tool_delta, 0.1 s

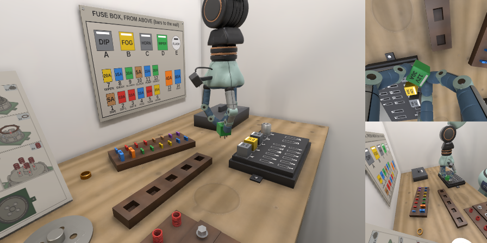R 92 164 474, 0 100 0, -18 0 98, 17, tips 0 -33 147, 7 5 144, -6 5 144. Base. Camera 282, -1 31 95, 100 4 0

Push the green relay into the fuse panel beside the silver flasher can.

R453523497500500473485t500519494i497488495m505485493
